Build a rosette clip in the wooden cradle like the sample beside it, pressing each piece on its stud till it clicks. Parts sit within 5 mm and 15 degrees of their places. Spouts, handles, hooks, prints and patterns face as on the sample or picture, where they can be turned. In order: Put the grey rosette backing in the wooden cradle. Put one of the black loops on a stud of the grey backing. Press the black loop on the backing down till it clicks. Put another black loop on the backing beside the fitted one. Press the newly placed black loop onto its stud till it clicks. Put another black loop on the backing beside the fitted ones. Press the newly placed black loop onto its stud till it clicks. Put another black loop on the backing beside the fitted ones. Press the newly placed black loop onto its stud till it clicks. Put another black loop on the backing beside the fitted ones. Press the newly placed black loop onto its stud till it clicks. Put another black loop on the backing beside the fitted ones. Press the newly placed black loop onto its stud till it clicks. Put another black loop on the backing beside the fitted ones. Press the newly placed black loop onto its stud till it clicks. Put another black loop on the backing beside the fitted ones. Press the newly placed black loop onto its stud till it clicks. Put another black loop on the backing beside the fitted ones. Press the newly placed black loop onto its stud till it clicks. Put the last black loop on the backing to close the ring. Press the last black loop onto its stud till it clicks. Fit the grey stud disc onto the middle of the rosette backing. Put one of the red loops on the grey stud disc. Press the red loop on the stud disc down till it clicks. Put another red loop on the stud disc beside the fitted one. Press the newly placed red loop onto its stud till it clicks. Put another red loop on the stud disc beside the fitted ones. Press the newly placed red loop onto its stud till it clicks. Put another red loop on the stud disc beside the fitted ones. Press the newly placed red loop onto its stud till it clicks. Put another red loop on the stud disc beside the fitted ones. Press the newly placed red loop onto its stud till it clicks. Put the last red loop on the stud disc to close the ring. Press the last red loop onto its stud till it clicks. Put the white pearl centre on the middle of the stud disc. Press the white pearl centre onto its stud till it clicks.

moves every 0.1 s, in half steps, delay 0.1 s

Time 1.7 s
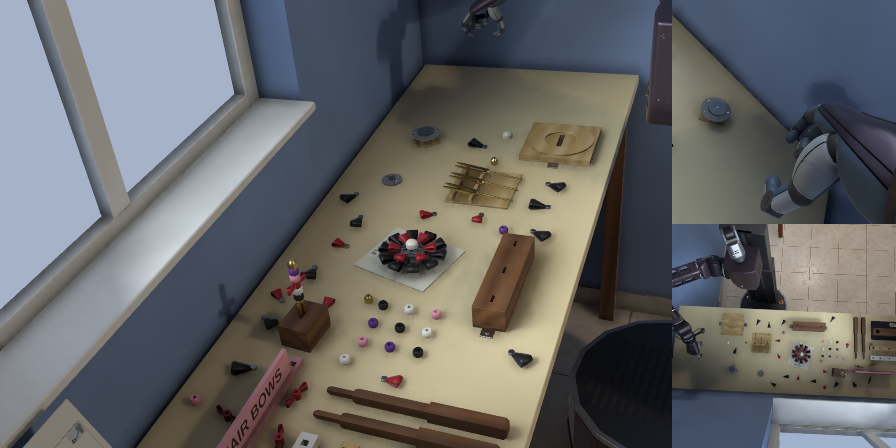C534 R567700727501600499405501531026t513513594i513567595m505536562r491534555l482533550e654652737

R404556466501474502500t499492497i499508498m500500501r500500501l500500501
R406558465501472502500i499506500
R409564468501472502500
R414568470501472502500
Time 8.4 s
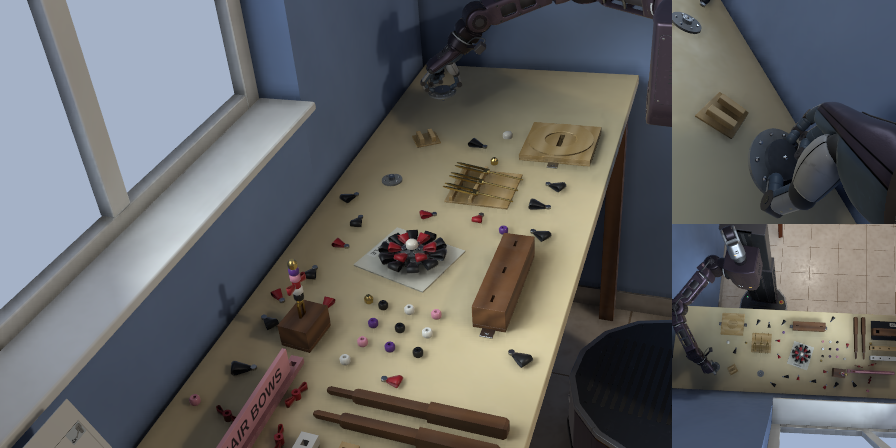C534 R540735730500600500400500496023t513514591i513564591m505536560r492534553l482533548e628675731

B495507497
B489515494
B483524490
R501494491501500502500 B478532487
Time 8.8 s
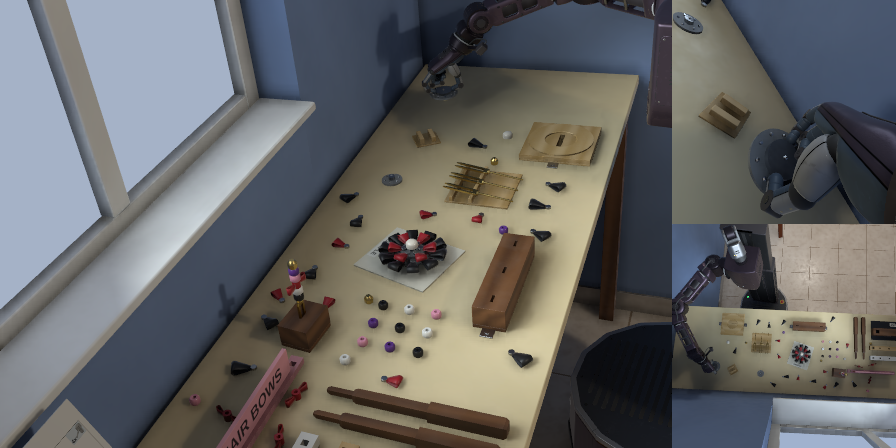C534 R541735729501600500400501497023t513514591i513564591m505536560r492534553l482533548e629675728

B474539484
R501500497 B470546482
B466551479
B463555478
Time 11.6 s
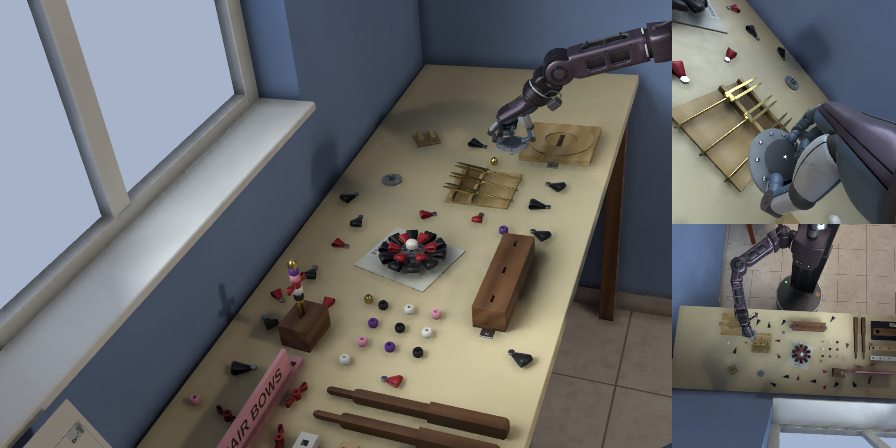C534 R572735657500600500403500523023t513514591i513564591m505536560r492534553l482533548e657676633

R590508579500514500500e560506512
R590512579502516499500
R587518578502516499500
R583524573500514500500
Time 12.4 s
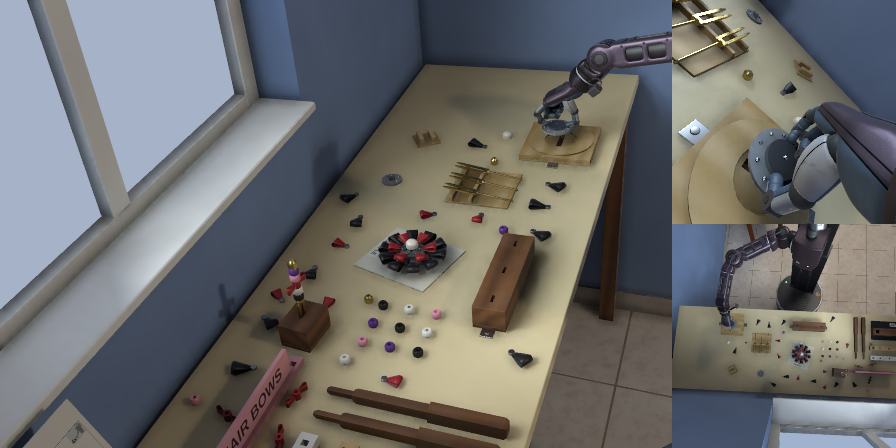C534 R602744684500600500408500539023t513514591i513564591m505536560r492534553l482533548e673683636

hold
hold
R502502495
R504508492500502500500
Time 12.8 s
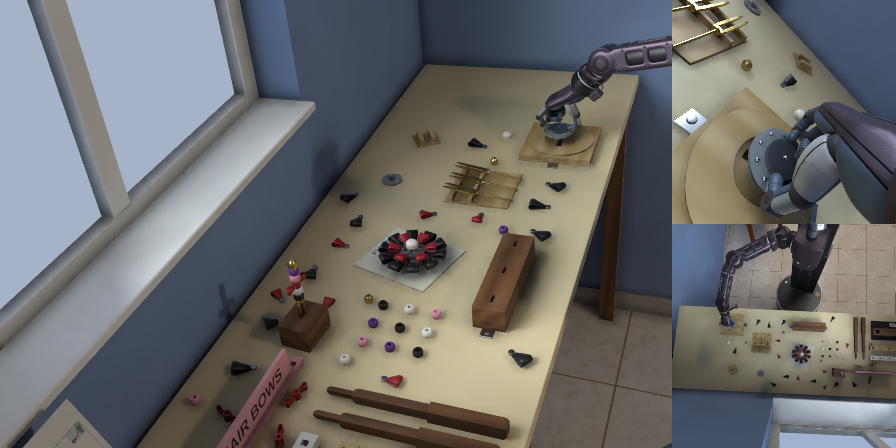C534 R602746685500600501408500540023t513514591i513564591m505536560r492534553l482533548e673684636

R505514492
R504512492
hold
R500502496
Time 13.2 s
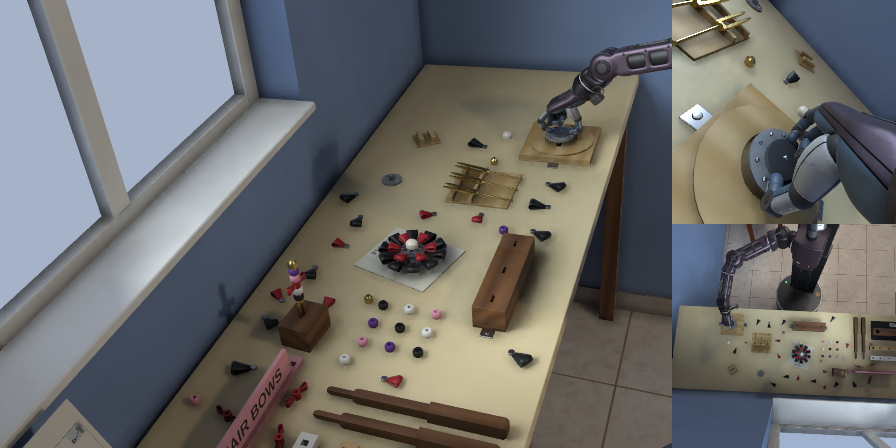C534 R603748684500600500409500541023t513514591i513564591m505536560r492534553l482533548e674685635

hold
hold
hold
R500498496500502500500
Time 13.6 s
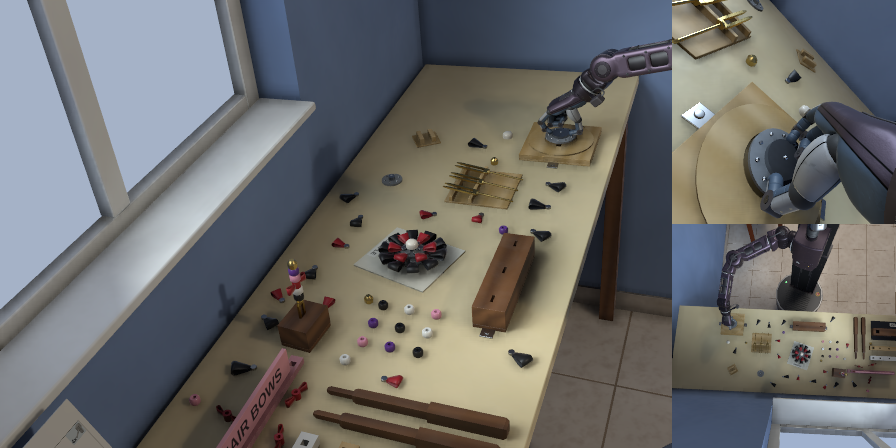C534 R603749684500600500409500541023t513514591i513564591m505536560r492534553l482533548e674685635

R500500496
R501504497
R501506497
R499508498
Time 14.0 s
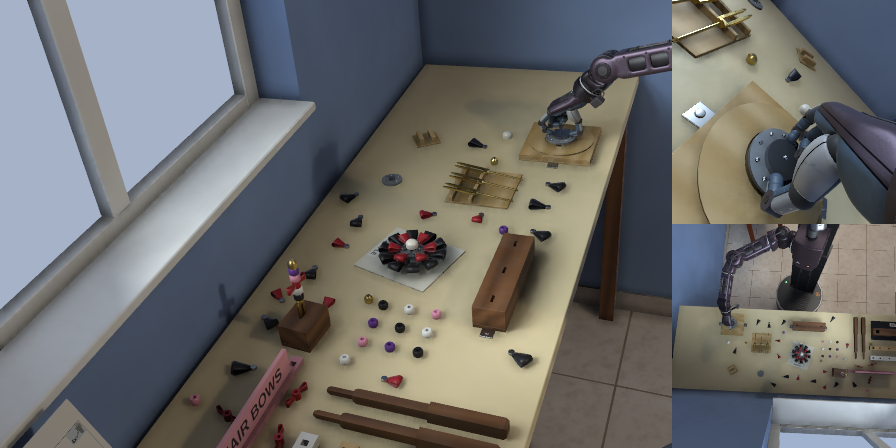C534 R603750684500600500409500542023t513514591i513564591m505536560r492534553l482533548e675685635

R499508496
R500510496t499501499i500498499m500500499
R501508497500502500500t500501500i500498500
R501508497
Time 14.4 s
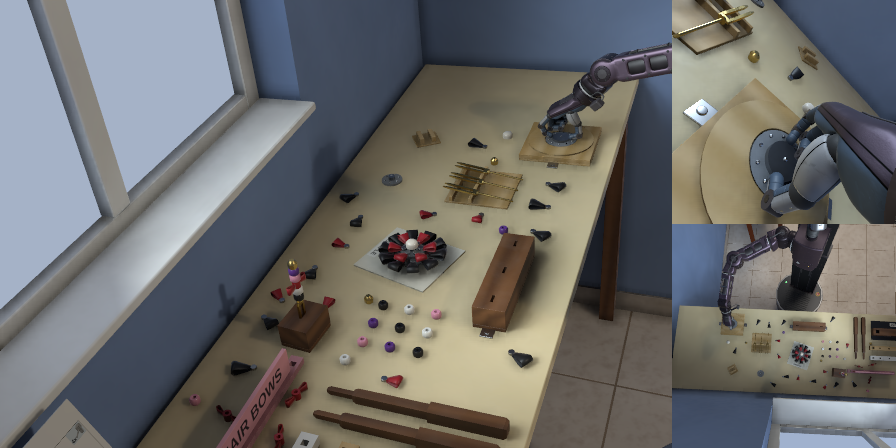C534 R603751683500600500409500542022t513515590i514563591m505536560r492534553l482533548e674686635

Rt501501500
R499498498
hold
R499500498
hold
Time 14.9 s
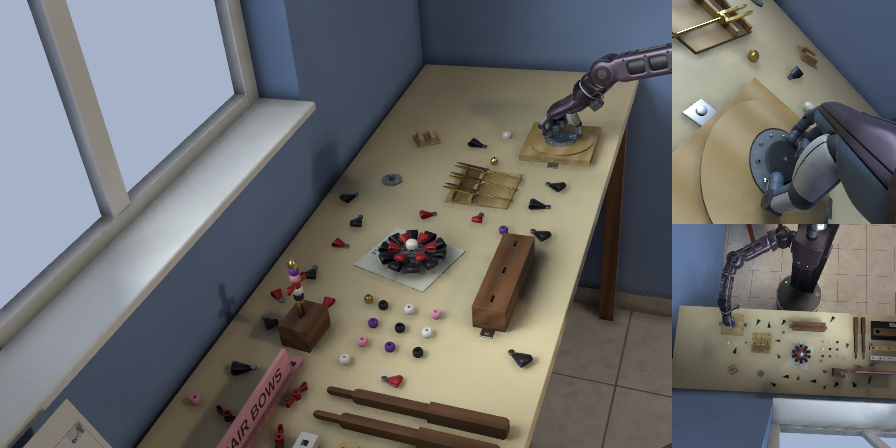C534 R603751683500600500409500542022t513515590i514563591m505536559r492534553l482533548e674687635

hold
hold
R501490497
R501482497
R502486499
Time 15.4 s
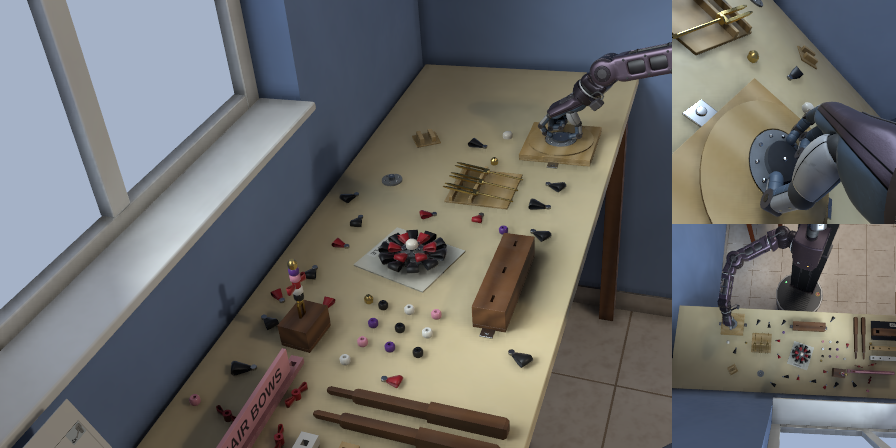C534 R603751683500600500409500542022t514515590i514563591m505536559r492534553l482533548e674686635

R501498497500498500500
R501500497
R501494497t500502500i501497499
hold
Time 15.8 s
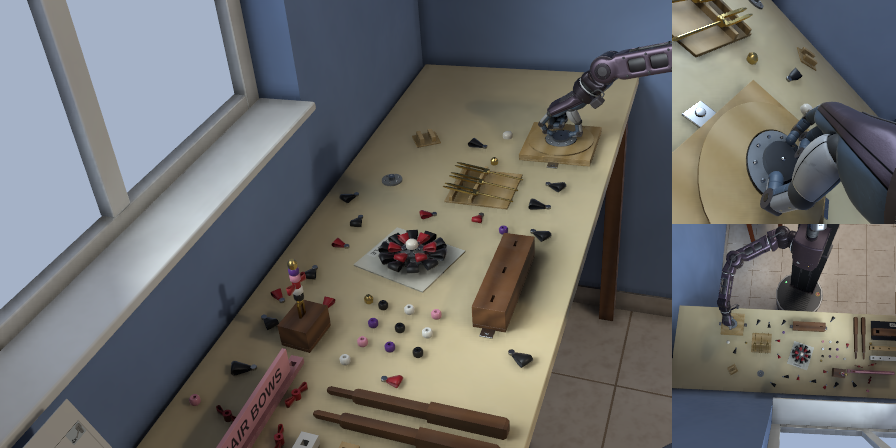C534 R603750684500600500409500541022t514515590i514563592m505536559r492534553l482533548e674686635

hold
hold
hold
R499498498495502504500
R498500501490504508500
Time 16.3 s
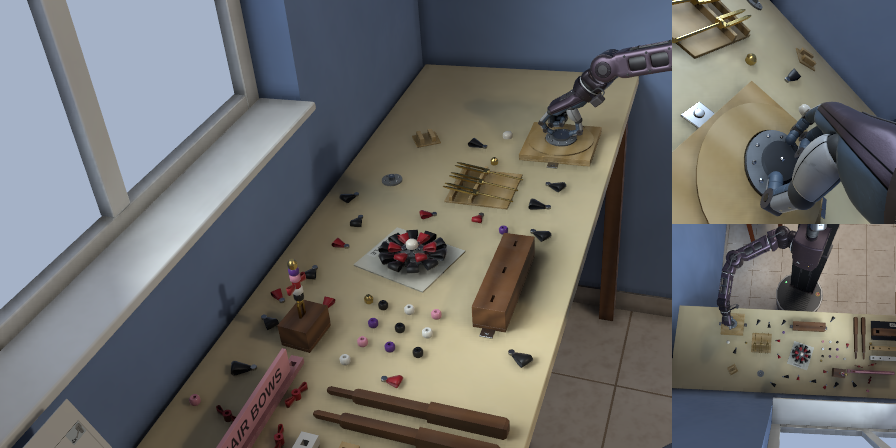C534 R604749684500600500409500542022t514515591i514562591m505536559r492534553l482533548e675686635

R498504501
R499506498
R500508496501500502500
R500508496t500504500i500496501m500500504r500500503l501500502
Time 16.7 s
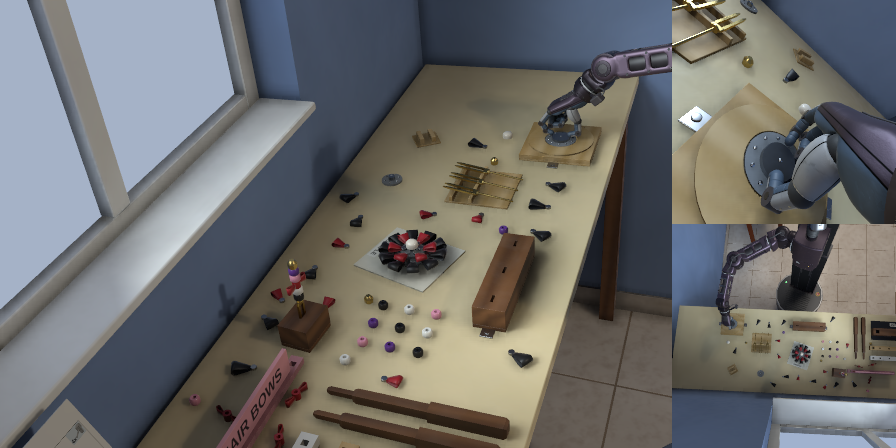C534 R603750684496600495410499543019t514517591i514560591m505536559r492534553l482533548e674688635

R499506498
Ri500496501
Rt500503500i500495500l500500501
Rt501503500
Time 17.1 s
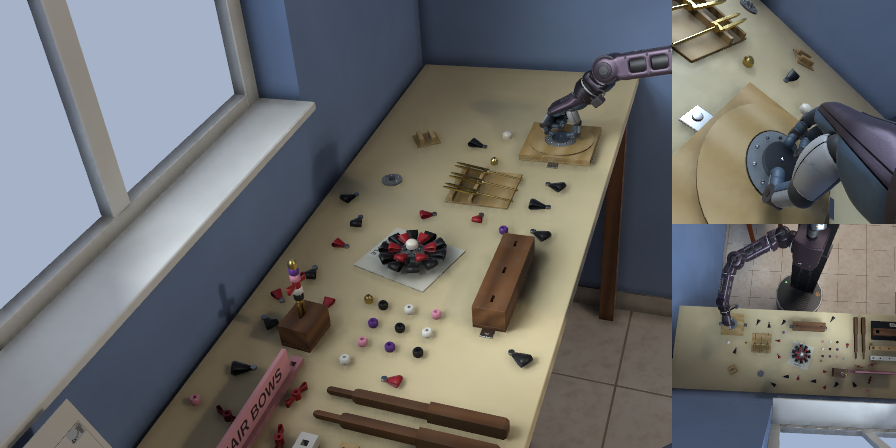C534 R603751684495600496410498543014t514520590i515556591m505536563r492534556l482533550e674688635

R499500498t501503500i501495500
Rt501503501i501496501
Rt500503501i500496501
Rt500504500i500495500
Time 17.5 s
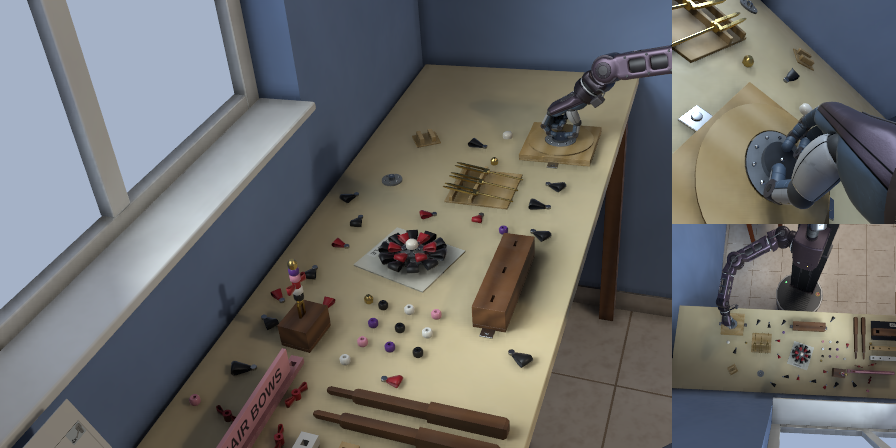C534 R603751684496600496410498543008t514523590i515551591m505536563r492534556l482533550e674688635

Rt500504500i500495500
R501498497t500504500i501495500
R501490497i500496500
R501484497t500500499i500499499m500500499r500500499
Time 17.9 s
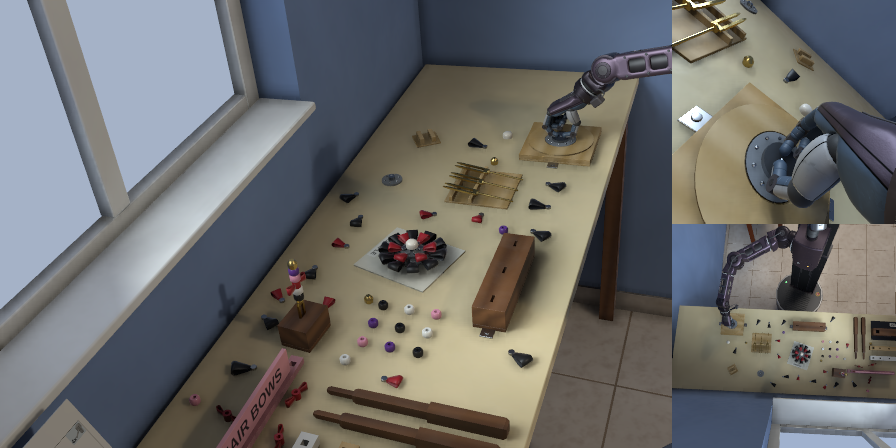C534 R603751684496600496410498543001t514527590i516546592m505536563r492534556l482533550e674688635

Rt500501499i500498499m500500498r500500498l500500499
Rt500501500i500499500m500501500r500500499l501500500
Rt500505501i500498501r500500501l501500500
Rm500500501r500500501
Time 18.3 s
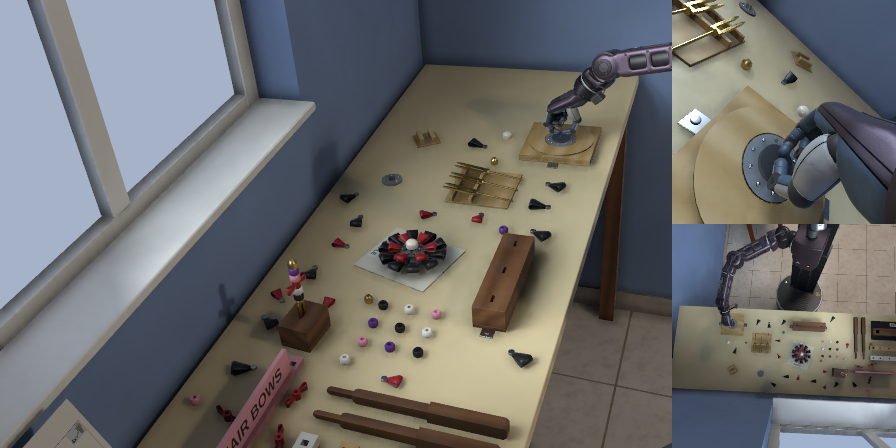C534 R603749684496600496410498543000t514529590i516543591m505536561r492534555l482533550e675687635

Rt500505500i500499500
Rt500505500
Rt500500499
R501494497t500496501i500503500
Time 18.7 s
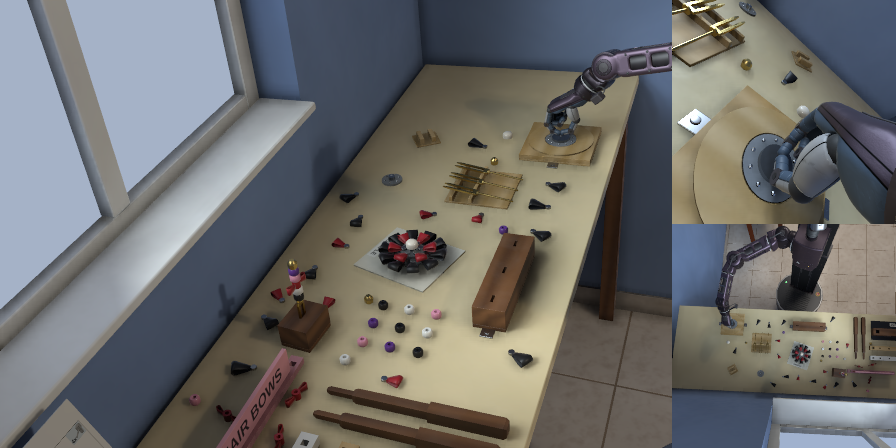C534 R603749684496600496410498543000t514533591i516543592m505536562r492534556l483533550e675687635

R501490497t499487502i498514501
R499484496503500497500t498480501i497524500
R499478496508500493500t498481500i497523499
R504472500509500490500t499486499
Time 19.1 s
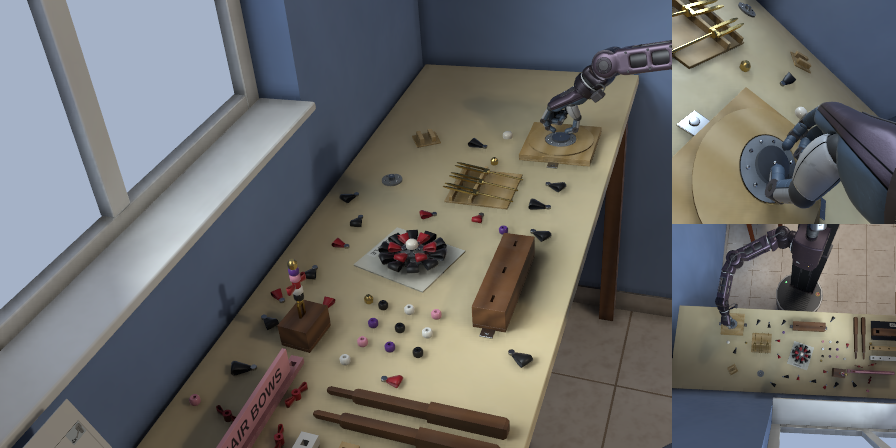C534 R603747684497600497410499543017t513519593i514560593m505536562r492534556l483533550e675686635

R515466511t500493499
R517472511t500497499
R511484507
hold
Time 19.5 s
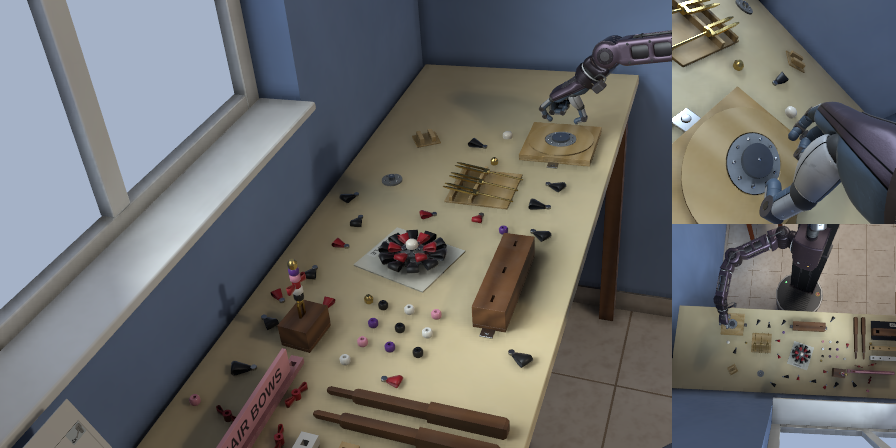C534 R605742686500600500410500543031t513509591i513569591m505536562r492534556l483533550e676683636

hold
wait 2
Rt501498504i499503505
Rt502493510i499510511
Rt500486512i500516512
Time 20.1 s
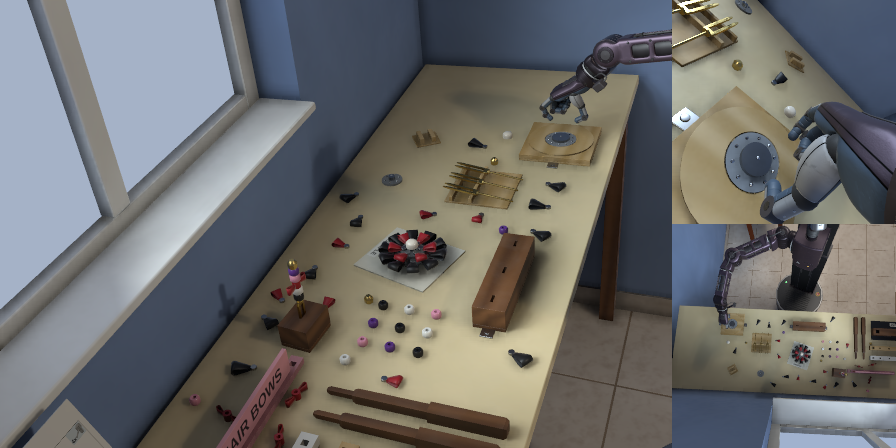C534 R606742686500600500410500543033t513508593i512572594m505536562r492534556l483533550e676683636

Rt499484509
Rt500487503i501509502
Rt500493500
hold
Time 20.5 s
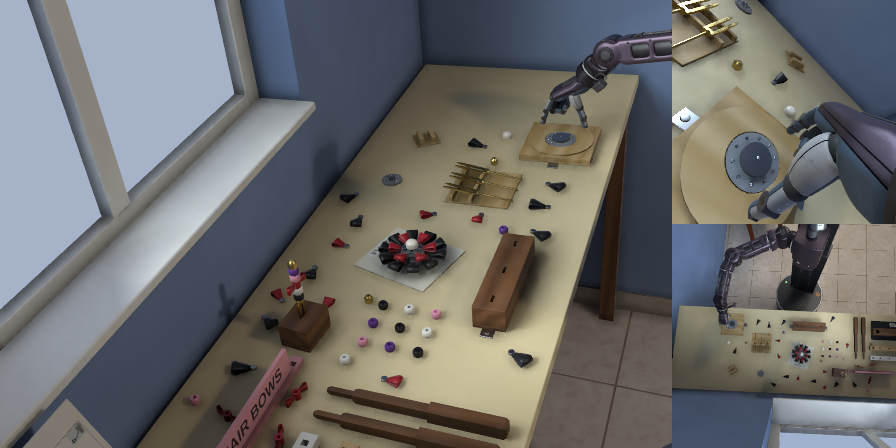C534 R605742686500600500410500543057t513492604i512587604m505536562r492534556l483533550e676683636

hold
hold
R493484475500496500500t499511501i500494501
R485472450500494500500i500488501
R478466419501490502500t500515501i500484501
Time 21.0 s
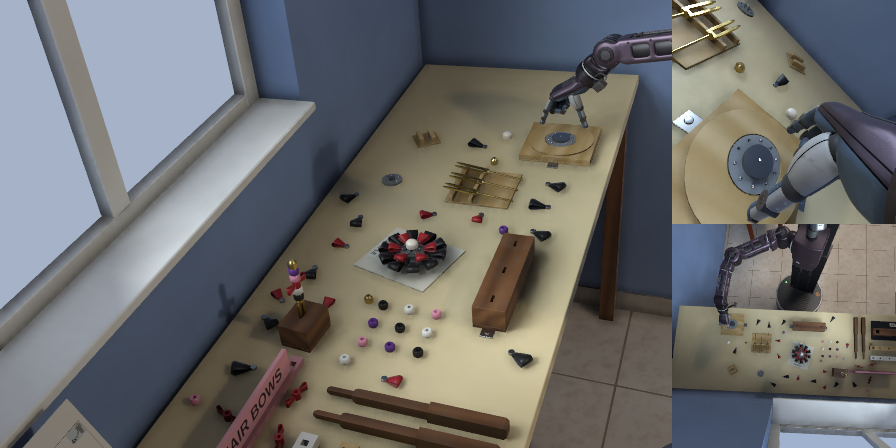C534 R605740684500600500409500542054t513494604i512586605m505536562r492534556l483533550e677682636

R475472400500488500500t500512500i500486500
R474480403500486500500t500512500i500486500
R479484422500490500500t500506500i500494500
R488492456t500505500i500495500
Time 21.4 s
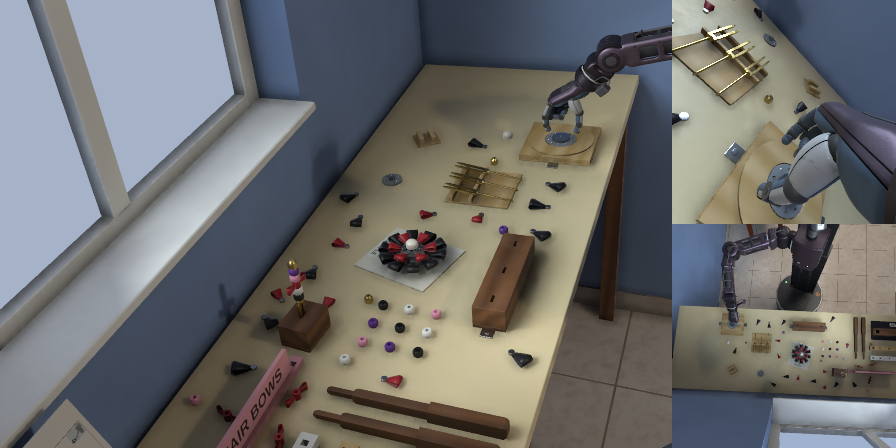C534 R600735667500600501406500535030t512509605i512568605m505536562r492534556l483533550e682678636

R495496481t500503500
Rt500503500i500498500
Rt500499500
Rt500502500i500496500m500500499r500500499l500500499
Rt500502500i500498500l499500500 B501501503
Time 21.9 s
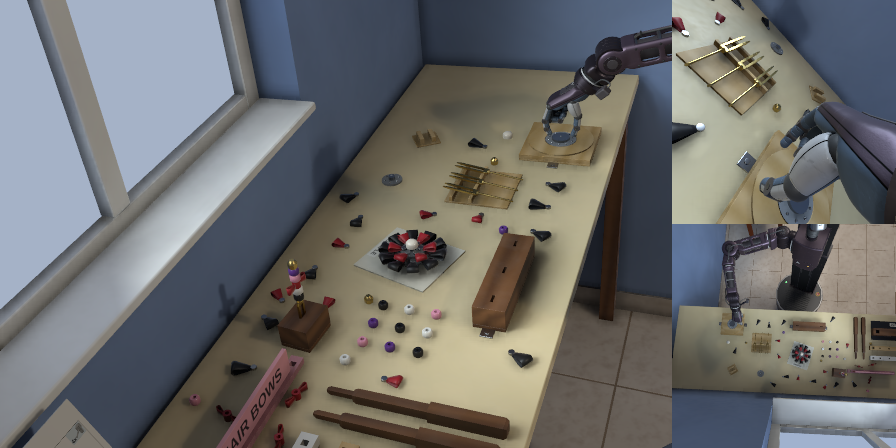C534 R599735663500600500406500534025t512513605i512565605m505536562r492534556l483533550e683677636

Rt500504500i500498500l500500499 B506504511
Rt500501500i500502500m500500501r500500501l500500501 B513508524
Rr500500501 B520512538
B525516550
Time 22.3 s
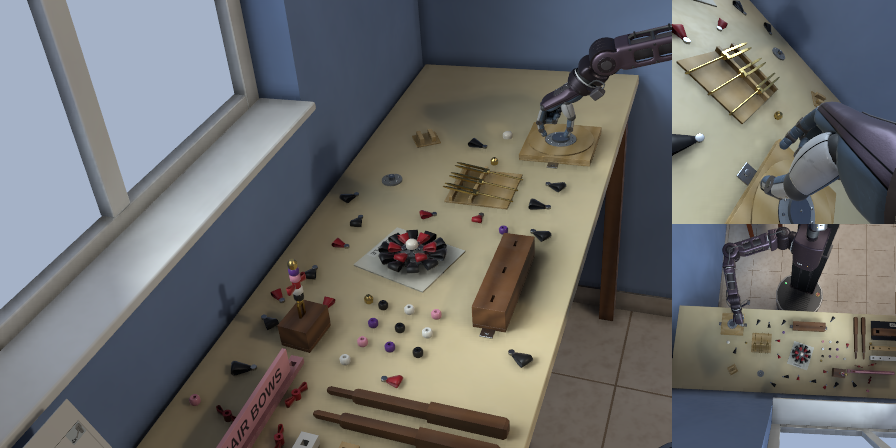C534 R593734661499600500405499531022t512515605i512562605m505536562r492534555l482533549e677677637

B531520560
R499500498 B535523567
B538526575
B539527579
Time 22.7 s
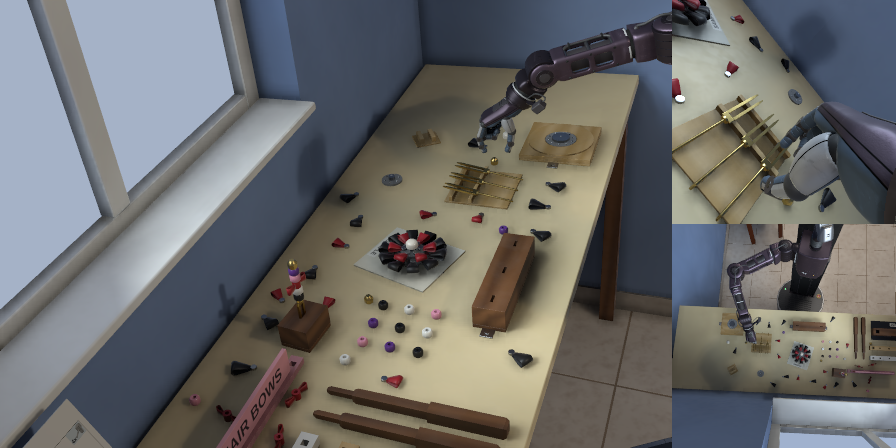C534 R556735651500600500401500515023t512515605i512564605m505536563r492534556l482533550e643677640

B540528581
B540528580
B539527577
B537525573
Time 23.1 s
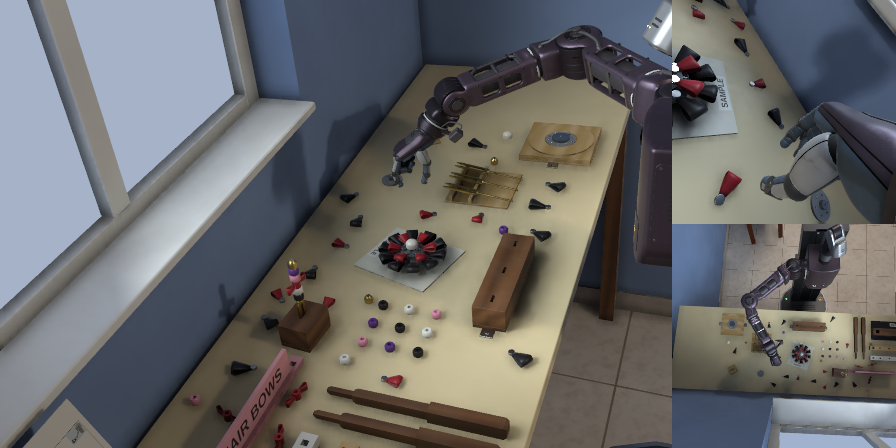C534 R508735625500600500400500492023t512515605i512564605m505536563r492534556l482533550e596677634

B533522566
B529519557
B524515547
B517511534
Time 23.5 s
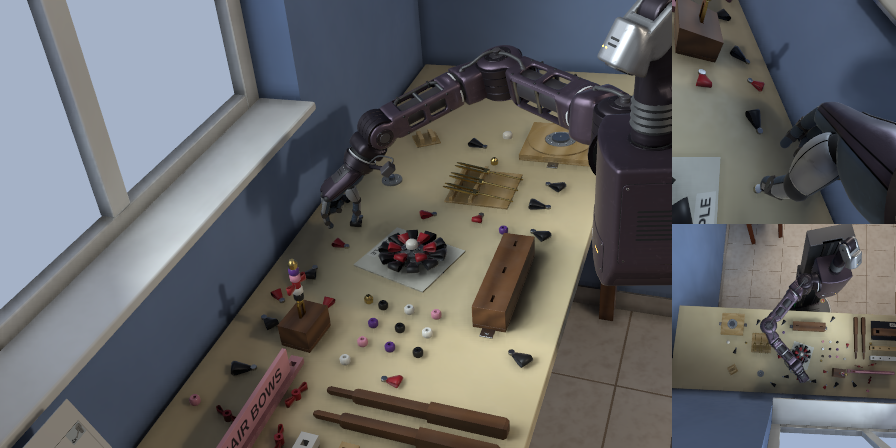C534 R473735595500600500404500473023t512515605i512564605m505536563r492534556l482533550e558677621

B511507522
hold
hold
hold
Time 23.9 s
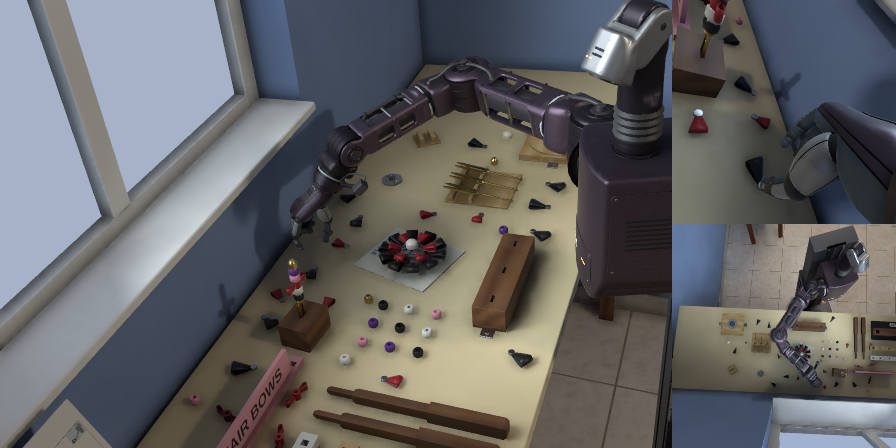C534 R462735583500600500406500466023t512515605i512564605m505536563r492534556l482533550e545677615

hold
hold
hold
hold
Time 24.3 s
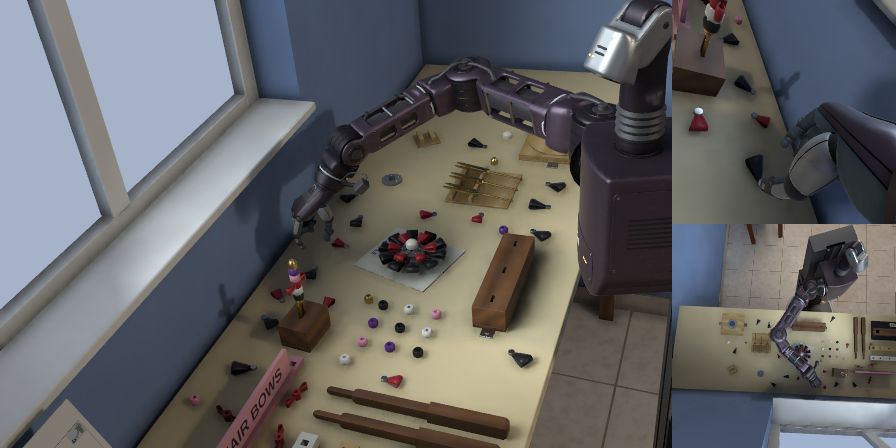C534 R463735583500600500406500467023t512515605i512564605m505536563r492534556l482533550e545677615

hold
R489502481500496500500
R473506461500492500500
R455510438500488500500
R445510427500488500500
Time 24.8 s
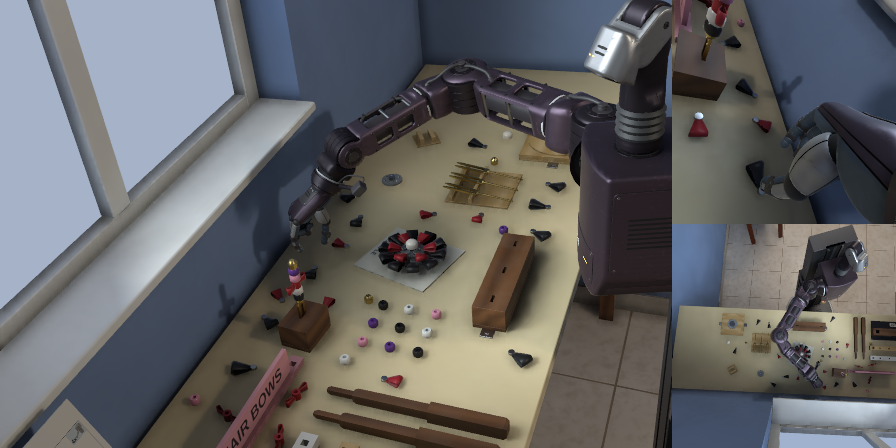C534 R460735580500600500407500464023t512515605i512564605m505536563r492534556l482533550e542677613

R439512418500486500500
R437516417500484500500
R439522418501484502500
R444528425501484502500
